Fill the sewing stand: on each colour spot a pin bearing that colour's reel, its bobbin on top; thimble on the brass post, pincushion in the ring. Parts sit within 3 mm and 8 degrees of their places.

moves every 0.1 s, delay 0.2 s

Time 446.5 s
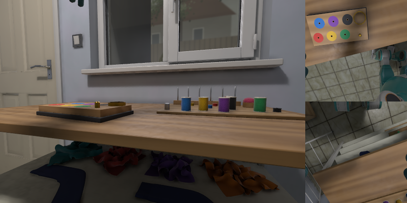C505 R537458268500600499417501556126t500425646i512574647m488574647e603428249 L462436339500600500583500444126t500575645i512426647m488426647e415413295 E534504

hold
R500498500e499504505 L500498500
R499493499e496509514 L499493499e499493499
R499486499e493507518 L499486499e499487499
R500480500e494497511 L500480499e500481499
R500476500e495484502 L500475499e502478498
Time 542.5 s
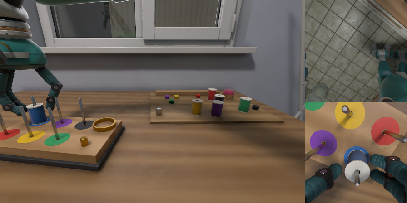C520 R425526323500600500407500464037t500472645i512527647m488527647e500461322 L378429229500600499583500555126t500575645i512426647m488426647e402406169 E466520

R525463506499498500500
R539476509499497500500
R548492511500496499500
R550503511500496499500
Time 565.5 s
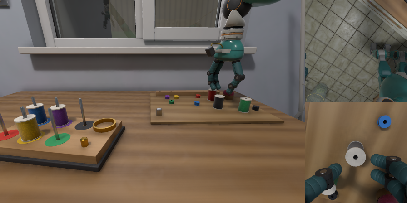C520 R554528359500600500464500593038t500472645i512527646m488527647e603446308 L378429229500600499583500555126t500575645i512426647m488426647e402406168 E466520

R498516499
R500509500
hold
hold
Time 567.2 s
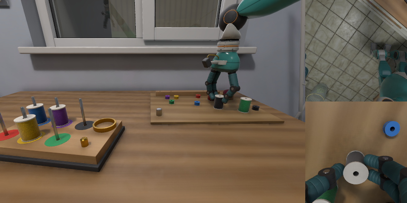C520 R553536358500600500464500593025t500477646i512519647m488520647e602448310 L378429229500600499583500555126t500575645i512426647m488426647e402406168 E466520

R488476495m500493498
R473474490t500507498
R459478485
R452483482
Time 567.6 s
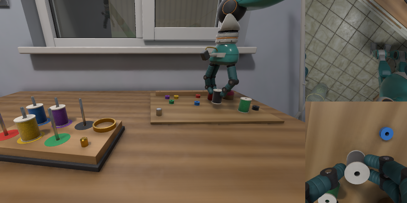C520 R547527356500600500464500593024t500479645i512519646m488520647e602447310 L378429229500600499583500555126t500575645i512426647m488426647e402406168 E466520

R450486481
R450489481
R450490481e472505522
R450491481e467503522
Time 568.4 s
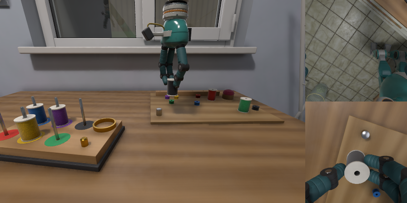C520 R504517340500600500464500593023t500479645i512518646m488520647e578452328 L378429229500600499583500555126t500575645i512426647m488426647e402406169 E466520

R450491481
R450491481e452500510
R450491480e450498506
R451491480500500501500e449497502
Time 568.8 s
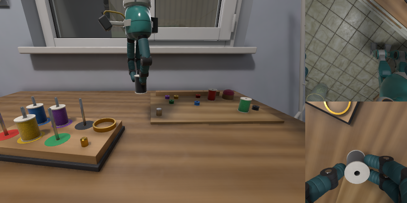C520 R482513331501600500464500593023t500479645i512518646m488520647e557453334 L378429229500600499583500555126t500575645i512426647m488426647e402407169 E466520

R453491482
R462495485
R472495489
R485497494
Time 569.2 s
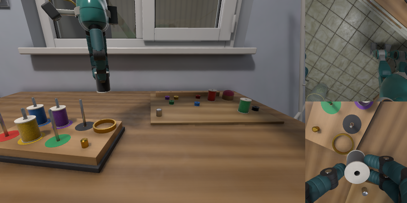C520 R472509323501600500462500593023t500479645i512518646m488520647e546452335 L389429226500600499582500557126t500575645i512426647m488426647e414405166 E466520

hold
hold
hold
R494504496
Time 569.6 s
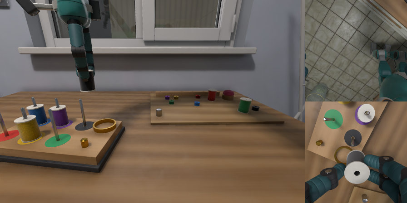C520 R468508321500600500462500593023t500479645i512518646m488520647e542452334 L389429226500600499582500557126t500575645i512426647m488426647e414405166 E466520

R488507492
R489509492
R494508495
R498508498
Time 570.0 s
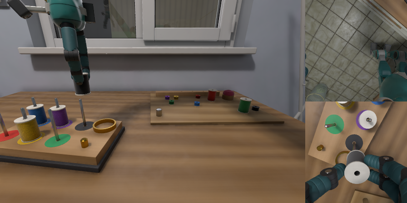C520 R464510319500600500462500593023t500479645i512518646m488520647e538453333 L389429226500600499582500557126t500575645i512426647m488426647e414405166 E466520

R500507499499500500500
R500504500
hold
hold
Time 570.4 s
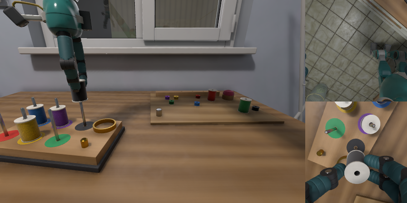C520 R464513318500600499462501593023t500479645i512518646m488520647e538455334 L389429226500600499582500557126t500575645i512426647m488426647e414405166 E466520

hold
R500511500501500500500
R500522499
R500529499501500500500
R500528499502500500500e499511501
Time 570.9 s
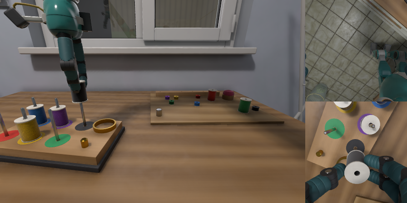C520 R464516318500600500462500593023t500479645i512518646m488520647e537457334 L389429226500600499582500557126t500575645i512426647m488426647e414405166 E466520

R500524499e497507500
R500517500t500505499i500495499m500495499
R500509500t500502500i500498500m500498500
R500504500t500499500i500501500m500501500
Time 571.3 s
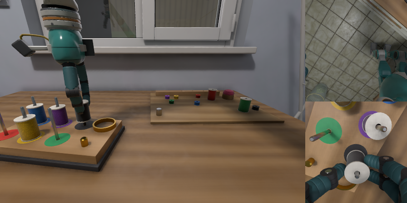C520 R454528319500600502464498593023t500479645i512518646m488520647e527462333 L378429229500600499583500555126t500575645i512426647m488426647e402406168 E466520

Rt500498500i500502500m500502500
Rt500497500i500504500m500504500
Rt500496500i500505500m500505500
Rt500496500i500506500m500505500
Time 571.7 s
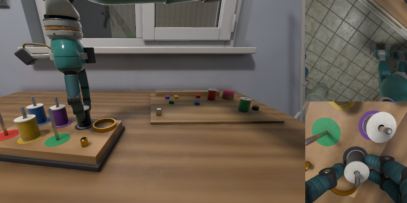C520 R454530319500600502464498593028t500476646i512521647m488522647e527463334 L378429229500600499583500555126t500575645i512426647m488426647e402406168 E466520

hold
Ri500503500
R505491501
R513479504
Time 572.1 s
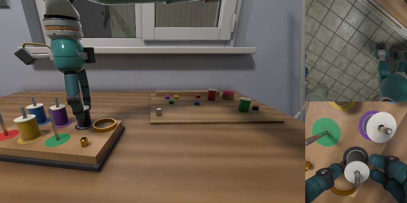C520 R454530319500600502464498593037t500472646i512526647m488526647e527463334 L378429229500600499583500555126t500575645i512426647m488426647e402406168 E466520

R526475508
R539481511t500499500i500501500m500501500
R547489513500499500500
R550495514
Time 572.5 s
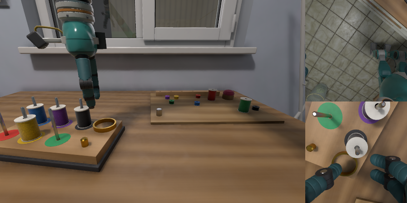C520 R465521322500600502464498593038t500472646i512527647m488527647e539458335 L378429229500600500583500555126t500575645i512426647m488426647e402406168 E466520

R550499514499498499500e551491496
R550502513
R550503514
R550504514500499499500
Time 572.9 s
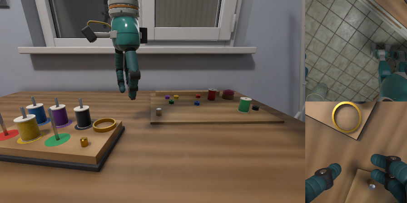C520 R487520328500600502462498592039t500471646i512527647m488527647e561455333 L378429229500600500583500555126t500575645i512426647m488426647e402406168 E466520

R550504514500498499500
R550504514
R550504514499499500500
R550505514499499499500
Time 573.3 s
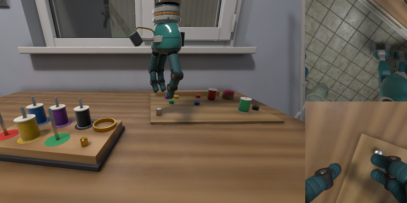C520 R509522334500600502460499592039t500471646i512527647m488527647e583452325 L378429229500600500583500555126t500575645i512426647m488426647e402406168 E466520

R550505514500499499500
R550504513500499499500
R550504513
R550504514500499500500
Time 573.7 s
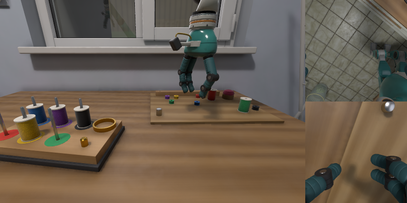C520 R530524340500600501459499591039t500471646i512527647m488527647e598448313 L378429229500600500583500555126t500575645i512426647m488426647e402406168 E466520

R550504514499498500500
R550504514
R549504514500499499500
R548504513500499499500e512495481
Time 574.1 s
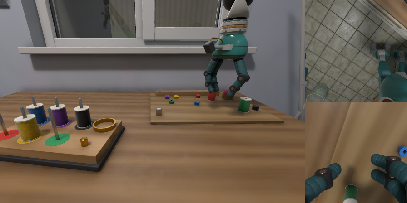C520 R552526346500600500457500590039t500471646i512527647m488527647e607442301 L378429229500600500583500555126t500575645i512426647m488426647e402406168 E466520

R541503511
R530502508500499500500
R518502504
hold
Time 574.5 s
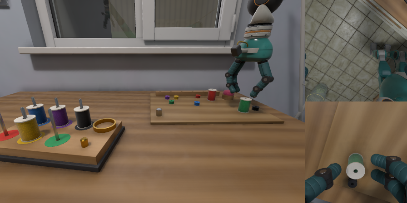C520 R578527351500600500454500589039t500471646i512527647m488527647e621440297 L389428226500600499582500557126t500575645i512426647m488426647e414405166 E466520

R501500500
hold
hold
R499507500
R499516501
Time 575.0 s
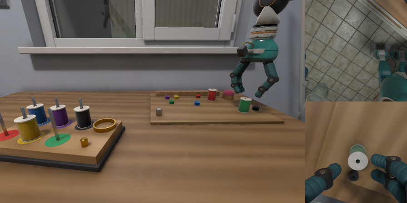C520 R580527352500600500454500589039t500471646i512527647m488527647e621439296 L389428226500600499582500557126t500575645i512426647m488426647e414405166 E466520

R499519501
R499516501
R500510500
R500504500
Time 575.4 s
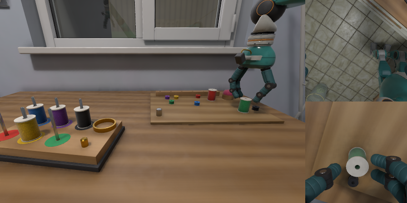C520 R579533352500600500454500589039t500471646i512527647m488527647e620441299 L389428226500600499582500557126t500575645i512426647m488426647e414405166 E466520

hold
hold
Rt500506500i500495500m500494500
hold
Rt500506500i500495500m500494500
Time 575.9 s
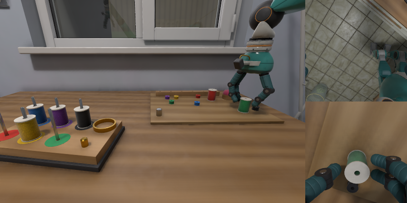C520 R579535352500600500454500589037t500472646i512527647m488527647e620441299 L389428226500600499582500557126t500575645i512426647m488426647e414405166 E466520

Rt500506500i500495500m500494500
Rt500506500i500495500m500494500
Rt500501500i500495500m500499500
Rt500503499i500499500m500497499
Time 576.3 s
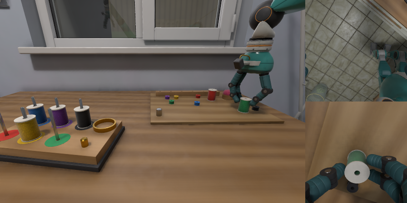C520 R580535352500600500454500589025t500478646i512521647m488521648e620441299 L389428226500600499582500557126t500575645i512426647m488426647e414405166 E466520

Rt500507498i500496499m500494498
Rt500512496i500494498m500491497
Rt500513495i500492497m500489496
hold
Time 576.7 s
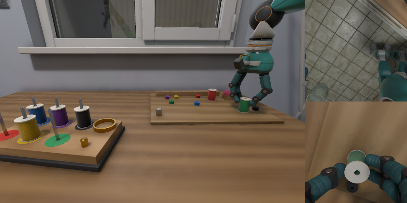C520 R580535352500600500454500589024t500479646i512520647m488521647e620441299 L389428226500600499582500557126t500575645i512426647m488426647e414405166 E466520

Rt500512496i500491497
Rm500489497
hold
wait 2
R494487498
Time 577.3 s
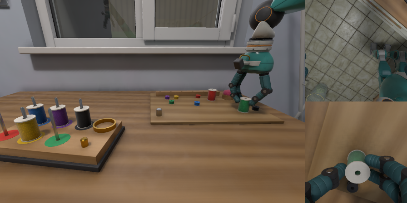C520 R580535352500600500454500589023t500480646i512519647m488520647e620441299 L389428226500600499582500557126t500575645i512426647m488426647e414405166 E466520

R486475495
R471474490
R458479485
R451484483
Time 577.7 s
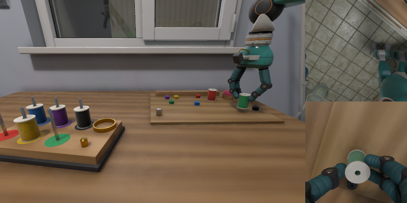C520 R575528351500600500454500589023t500480646i512519647m488520647e620440298 L389428226500600499582500557126t500575645i512426647m488426647e414405166 E466520

R449488483
R449491482
R448492482
R448493482500501501500
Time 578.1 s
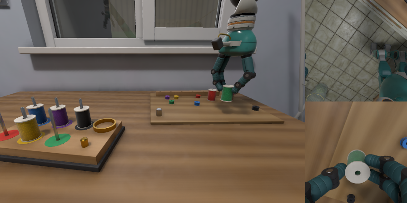C520 R554521343501600500454500589023t500480646i512519647m488520647e615443307 L389428226500600499582500557126t500575645i512426647m488426647e414405166 E466520

R448493482
R448493482e465509531
R448493481
R448493481
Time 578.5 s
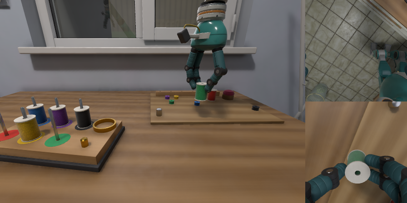C520 R532518334500600500455500589023t500480646i512519647m488520647e602448320 L389428226500600499582500557126t500575645i512426647m488426647e414405166 E466520

R448493481
R448493482500500501500
R449493482e450503518
R449493482e446499513
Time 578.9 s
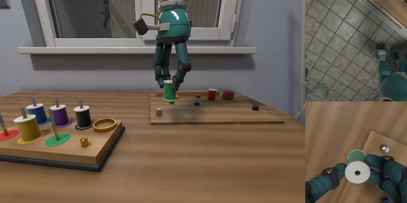C520 R510515326501600500455500589023t500480646i512519647m488520647e581451331 L389428226500600499582500557126t500575645i512426647m488426647e414405166 E466520

R448492481499500501500
R448493481
R449494482
R450493482
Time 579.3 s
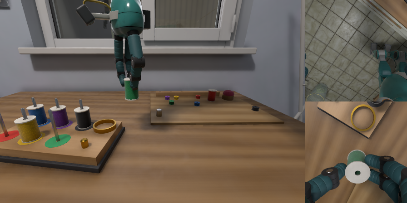C520 R487512317500600499455501589023t500480646i512519647m488520647e557452335 L389429226500600499582500557126t500575645i512426647m488426647e414405166 E466520

R452492482
R461494485e459497492
R472496490e473495493
R485498495
